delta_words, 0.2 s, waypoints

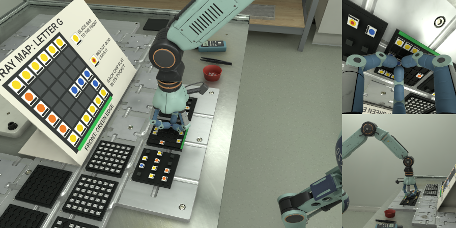R -26 593 553, -1 100 0, -26 0 -97, 9, tips 0 -12 133, 11 7 133, -11 6 133. Base. Camera 606, -3 70 71, 100 5 0

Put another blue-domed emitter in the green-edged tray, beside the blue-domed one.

R down 5 tipaway 0 close 9t500503498i495497496m505497496
